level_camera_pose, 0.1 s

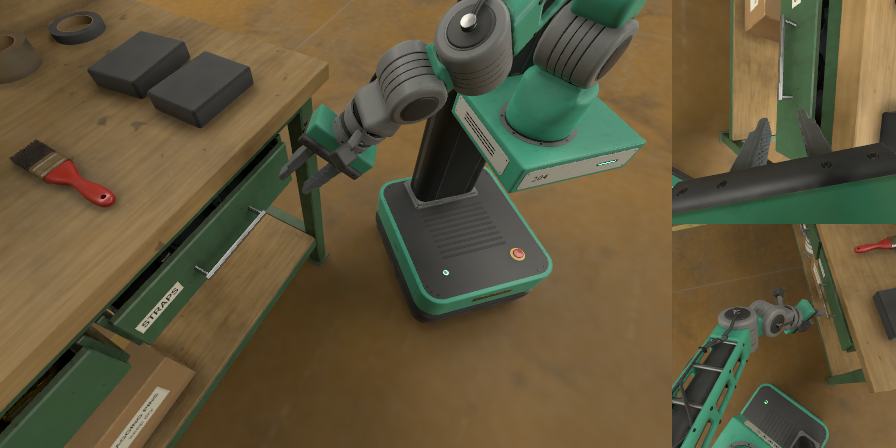R -76 456 399, -62 77 10, -76 -63 14, 37. Camera 629, -1 83 55, 100 2 0
R481614350438577510424437514037

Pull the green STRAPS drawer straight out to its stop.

R476621341428568515435427520037
